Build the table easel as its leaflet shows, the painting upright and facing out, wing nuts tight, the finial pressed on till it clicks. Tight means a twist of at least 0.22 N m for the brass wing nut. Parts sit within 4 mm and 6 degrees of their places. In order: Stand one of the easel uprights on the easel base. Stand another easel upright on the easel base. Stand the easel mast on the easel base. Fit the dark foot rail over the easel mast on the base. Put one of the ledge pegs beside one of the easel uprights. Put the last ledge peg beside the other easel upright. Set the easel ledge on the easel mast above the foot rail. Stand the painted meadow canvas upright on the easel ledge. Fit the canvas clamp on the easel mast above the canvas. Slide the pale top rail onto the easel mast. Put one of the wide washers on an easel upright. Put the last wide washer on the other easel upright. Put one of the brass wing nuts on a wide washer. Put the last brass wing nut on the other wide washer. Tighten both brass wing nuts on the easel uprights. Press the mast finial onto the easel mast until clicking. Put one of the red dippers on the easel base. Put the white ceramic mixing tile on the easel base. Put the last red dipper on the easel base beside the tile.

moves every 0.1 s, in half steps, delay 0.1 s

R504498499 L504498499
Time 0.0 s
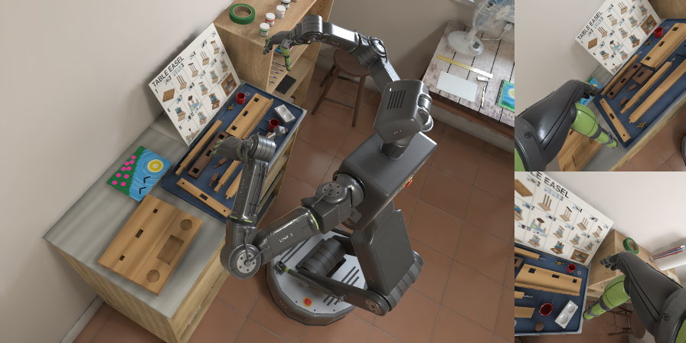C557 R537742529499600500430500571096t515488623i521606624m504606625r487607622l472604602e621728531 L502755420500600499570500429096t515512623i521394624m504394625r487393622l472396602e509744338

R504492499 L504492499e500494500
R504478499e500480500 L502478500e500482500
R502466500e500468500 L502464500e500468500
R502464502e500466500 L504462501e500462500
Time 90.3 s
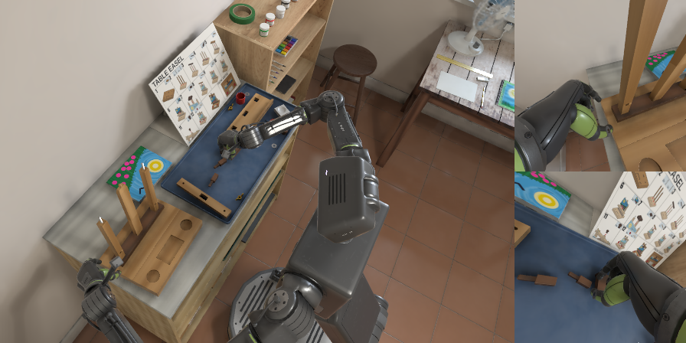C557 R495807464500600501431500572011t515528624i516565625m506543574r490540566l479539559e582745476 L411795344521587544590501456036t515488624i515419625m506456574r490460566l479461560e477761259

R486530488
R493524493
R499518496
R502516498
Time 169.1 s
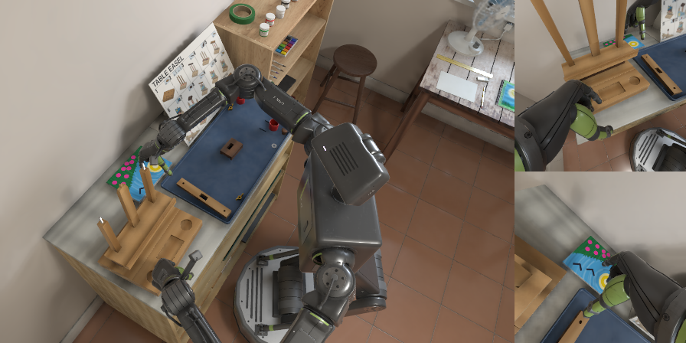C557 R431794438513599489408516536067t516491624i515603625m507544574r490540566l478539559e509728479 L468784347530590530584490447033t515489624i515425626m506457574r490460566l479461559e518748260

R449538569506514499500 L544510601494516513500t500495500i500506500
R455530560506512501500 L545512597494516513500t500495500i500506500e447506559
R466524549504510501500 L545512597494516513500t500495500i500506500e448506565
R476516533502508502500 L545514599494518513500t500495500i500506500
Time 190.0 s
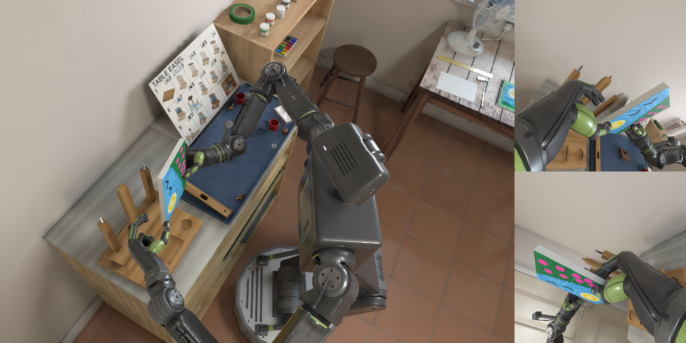C557 R463742399472477407404506527008t516533625i525556626m508557625r490543556l478542551e535739500 L451737357521517596598501478044t515482624i523424625m506424625r490460566l478461559e520758261

hold
hold
R502498502 L510502515500498500500t500495500i500505500m500505500
L518508530
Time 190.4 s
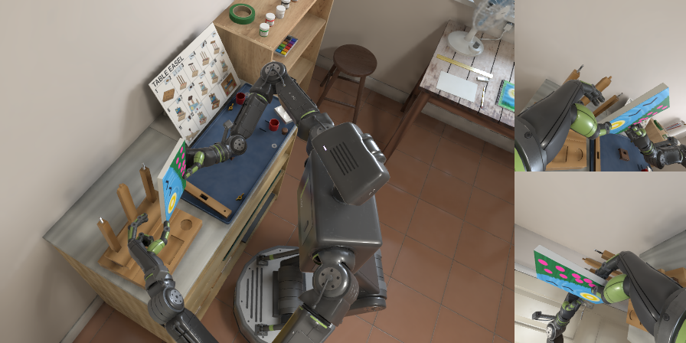C557 R463742399472477407404506527008t516533625i525556626m508557625r490543556l478542551e535739500 L452738358521517596598501479041t515481624i523425625m506425625r490460566l478461559e520758261

Ri492472484m497481489 L521508534502498498500m500505500
Rt510544475 L516506530502498498500t500497500
L512504527t501486497i499507499m500507498r500500498l501499498
Rm500484491 L511504525t500496499i500502500m500503499r500500499l501500500
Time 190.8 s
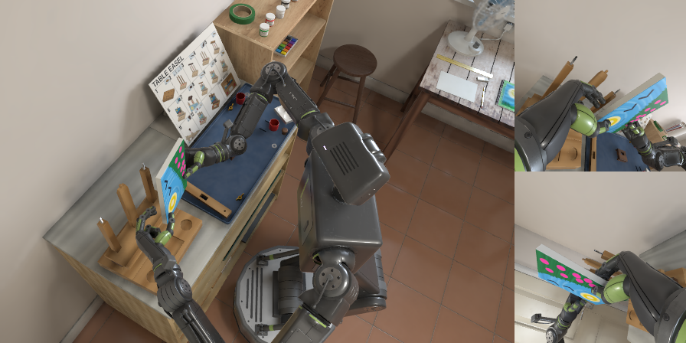C557 R463742399472477407404506527008t517532625i525556626m504556624r490543556l478542551e535739500 L455740365520516597598500480028t515474624i523430625m506431625r490460566l479461559e519758262

L509502521t501488497i500507499m500506498r500500498l500500498
Ri492471484m501486493 L507500519t499507502i501498501m500496501r500500501l500500501
L506500515
L506500511
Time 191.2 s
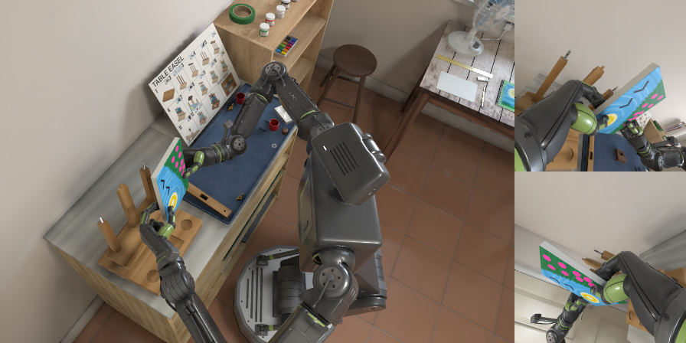C557 R463742399472477407404506527008t518533625i525556626m503555625r490543556l478542551e535739500 L456740369520516597598500480027t515473624i524432625m506431625r490460566l479461559e517758263

Li500498500
Rt507545475
hold
hold
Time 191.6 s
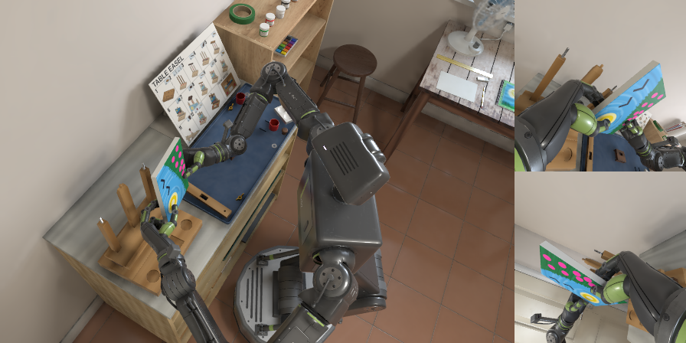C557 R463742399472477407404506527008t517533625i525556626m503555625r490543556l478542551e535739500 L456740370520516597598500480031t515476625i524430625m506430625r490460566l479461559e517758264

Lt500493500i500505500m500504500
hold
Lt500494500i500506500m500505500
Rt506545475i492470483 Lt500495500i500506500m500504500
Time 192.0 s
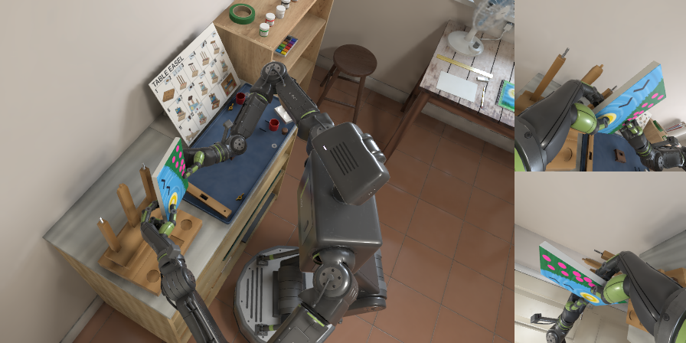C557 R463742399472477407404506527008t517533625i525556626m503555625r490543556l478542551e535739500 L456740370520516597598500480020t515470625i524435626m506434625r490460566l479461559e517758264

Lt500495500i500506500m500504500
Lt500495500i500506500m500505500
Lt500500499i500501499m500505500
Lt500500499m500505500
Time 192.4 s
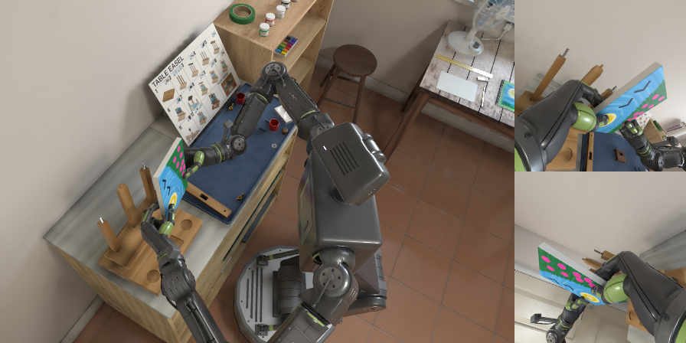C557 R463742399472477407404506527008t516533625i524556626m503556625r490543556l478542551e535739500 L456740370520516597598500480013t515468625i524439626m506440625r490460566l479461559e517758264

Lm500505500
Lt501490497i499505499m500502498
Rt506544476m502485492 Lt503472490i498513496m500509495r500500498l500500498
Lt506459479i496519492m499517490r500500497l501500497
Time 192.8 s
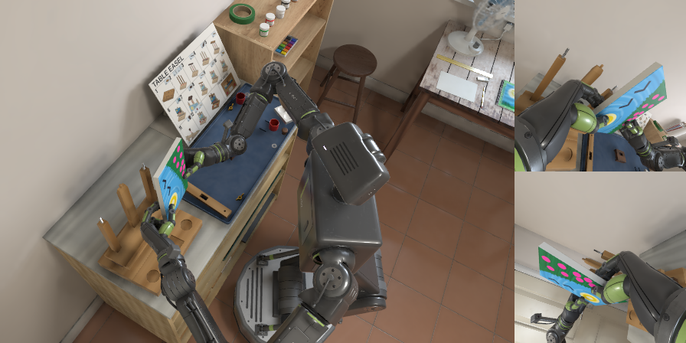C557 R463742399472477407404506527008t516533625i524556626m504556625r490543556l478542551e535739500 L456740370520516597598500480010t515466624i524440625m506441625r490460566l478461559e517758264

Lt506458476i496522490m499520488
Lr500500497l501499498
R502496500498500502500 Lt507460477i499523489m500521488r500500497l501499498
Li502524489l500500498
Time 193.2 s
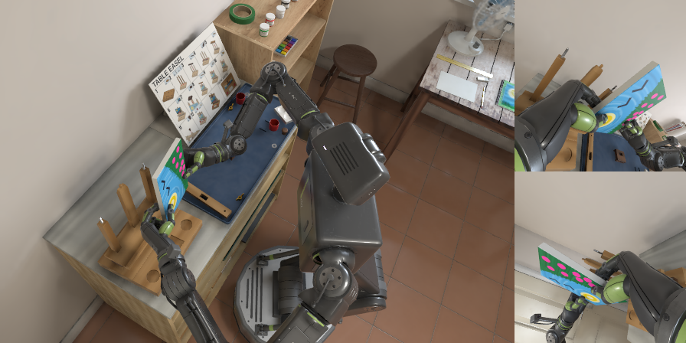C557 R463742399472477407404506527008t516533625i524556626m505556625r490543556l478542551e535739500 L456740370520516597598501480008t514464624i520440625m504441625r490460562l479460555e517758264

Lr500500497l500500498
Li496522490l500500498
R502498500500500500500t502524491i496484493m500492496
Rt501500500i500499500m500499500 Lt506460477r500499498l500499498
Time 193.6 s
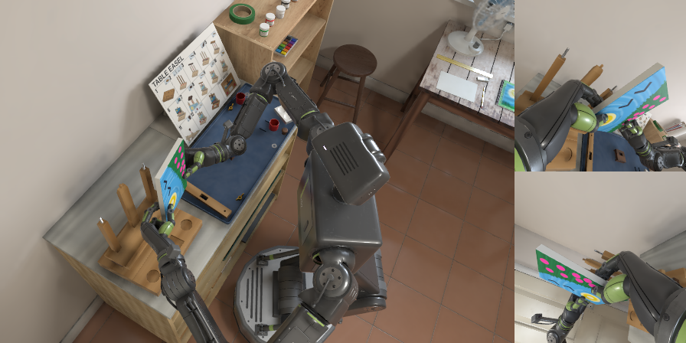C557 R463742399472477407404506527009t516532625i525556626m505556625r490543556l478542551e535739500 L456740370520516597598500480008t514464624i516441624m505441625r490460559l479460553e517758264

Rt500498500i500502500m500502500 Li503523489r500499498
Rt500497499i500504499m500505500
R504498499t499493499i501511499m500511500r500499502l500499501
Rt499482499i499521499m500523500r500498506l501498504 Lt505459477i496520491r500499499l500499499
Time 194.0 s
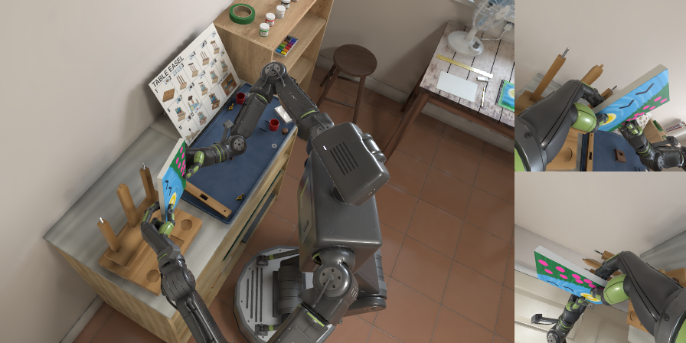C557 R463742399472477407404506527019t516528624i525561625m505562625r490542556l478542551e535739500 L456741370520516597598500480008t514465624i526442625m506441625r490459557l478459552e517758264

Rt499485500i499519500m500518500r500499504l500499503
Rt500492500m501510500r500499503l501498505
Ri499503500r500499505l500500503 Li493518492r499499499
Rl500500502
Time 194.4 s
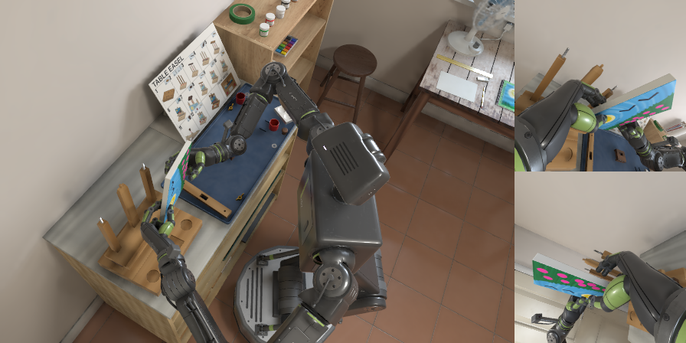C557 R463742399472477407404506527051t515514624i524580625m506579625r490540562l478540557e535739500 L456741370520517597598500480008t512465624i525443625m506441625r490458556l478458551e517758264

Rr500501503l500500502
Rr500500502 Lt509460477i498522490r500499500
hold
hold
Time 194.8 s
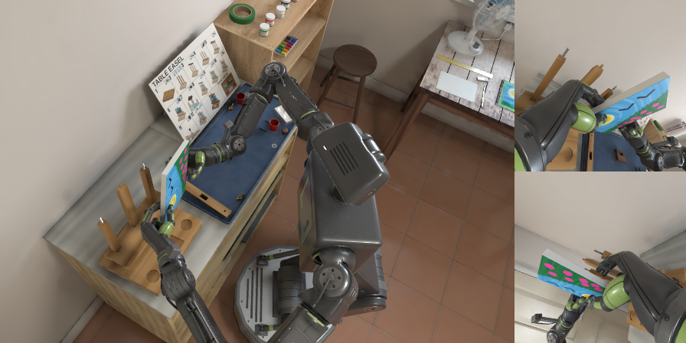C557 R463742399472477407404506527050t515514624i523579625m506579625r490540566l478540559e535739500 L456740370520517597598500480008t512465624i528444624m506441625r490457556l478458551e517758264

Rl501499501 Lt509458477i492516492
hold
R505500505 Lt513458476
R508502515 Li498519491
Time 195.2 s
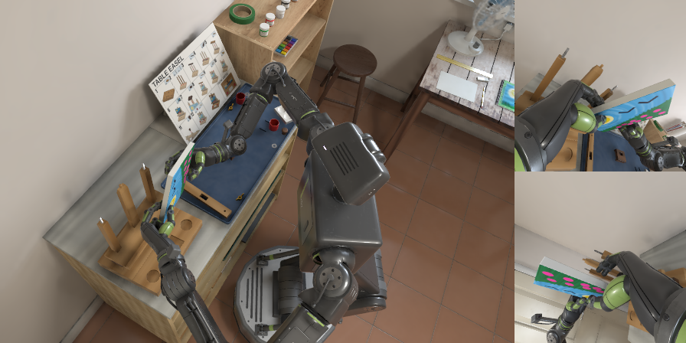C557 R463743400472477407404506527050t515514624i523579625m506579625r490540566l479539559e536739500 L456740370520517597598500480009t511465624i520442625m505441625r490457556l478458551e517758264

R509504525 Lt511459477i499521490
R512504529
R513506535
R515508540
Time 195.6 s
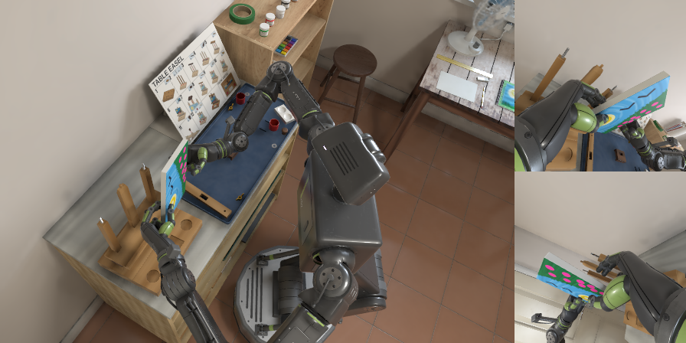C557 R465744406472477407404506527050t515514624i523579625m506579625r490540566l479539559e543739503 L456740370520517597598500480008t515466624i527443625m506442624r490457556l478458551e517758264

R516508542 L502498500
R515508540
R512506531
R509504521
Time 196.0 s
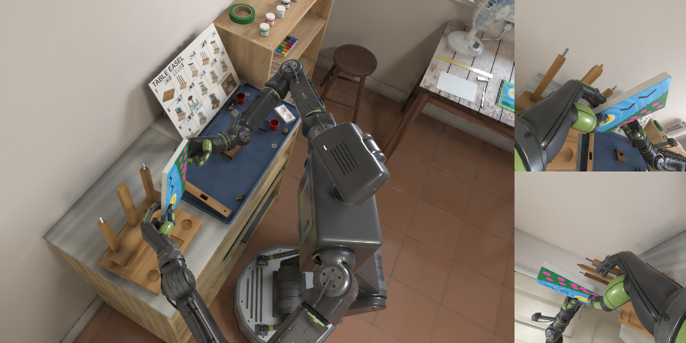C557 R468746415472477407404506527050t515514624i523579625m506579625r490540566l479539559e552739506 L456740370520517597598500480008t515466624i527443625m506442624r490457556l478458551e517758264

R506500511 Le499492496
hold
hold
hold
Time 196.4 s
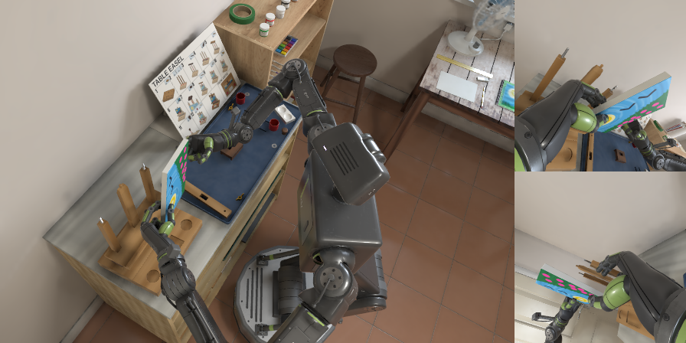C557 R468747417472477407404506527050t515514624i523579625m506579625r490540566l479539559e554739507 L456740370520516597598500480008t515466624i527443625m506442624r490457556l478458551e517756263

hold
R504498528 L498496498492500503500
R505498556 L494496497483502506500
R507498566 L489492495475502509500t508458476i492521489m499519489
R506498560 L487494494471504512500
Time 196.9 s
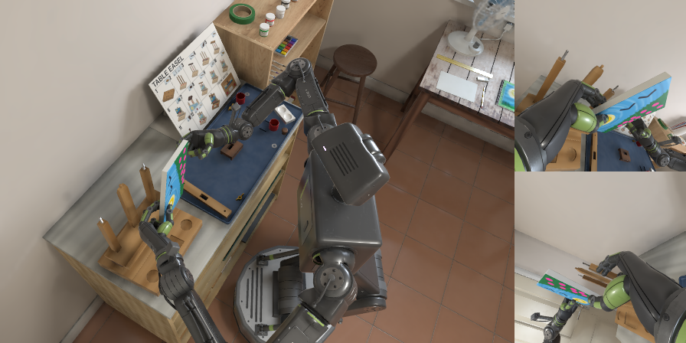C557 R469747425472477407404506527050t515514624i523579625m506579625r490540566l479539560e562738508 L454741369520526594598501479008t515466624i527443625m506442624r490457556l478458551e515753264

R504498546 L485494494469504512500
R502498530 L485494492469504512500
R502498514 L485492492469504512500
L485492492467504512500
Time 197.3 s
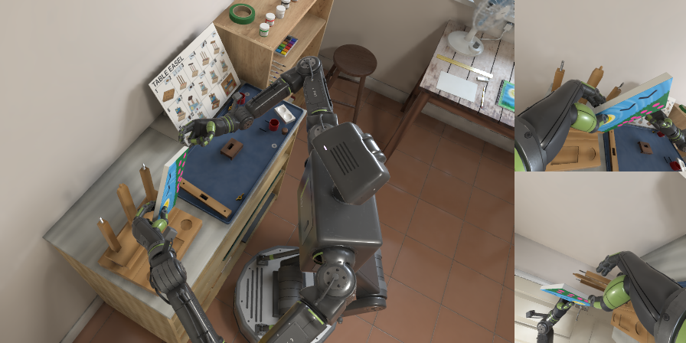C557 R469747434472477407404506527050t515514624i523579625m506579625r490540566l479539560e567737509 L451740368520549585597504475008t515466624i526443624m507442624r490457556l478458551e510746267

L485492492467504512500
L487492494469504512500
L487494494469502512500
L487494494467502512500t509458476i493522489
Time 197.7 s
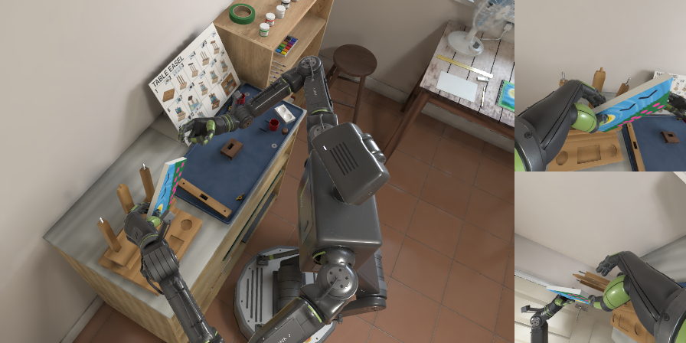C557 R469747435472477407404506527050t515514624i523579625m506579625r490540566l479539560e567737509 L447740366517570569595506471008t515466624i526443624m507442624r490457556l478458551e506738271

L485494494467504512500
L485494494469504512500
L487494494469504512500
L487494494467504512500m498518491
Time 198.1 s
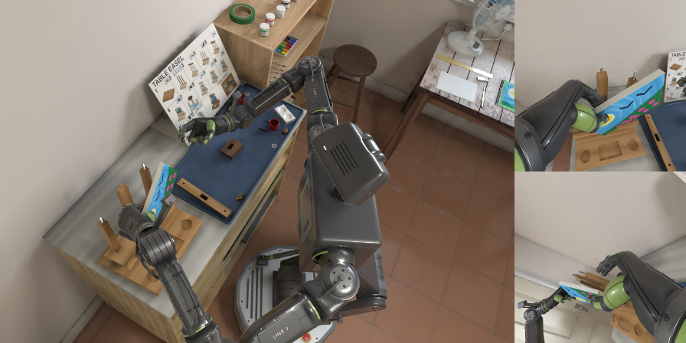C557 R469747435472477407404506527050t515514624i523579625m506579625r490540566l479539560e567737508 L443740364512586549594506467008t516466624i523442625m507443624r490457556l478458551e502731276

L485494496467504512500
L487496496469504512500e489464526
L487500496469504512500
L485502496473502512500
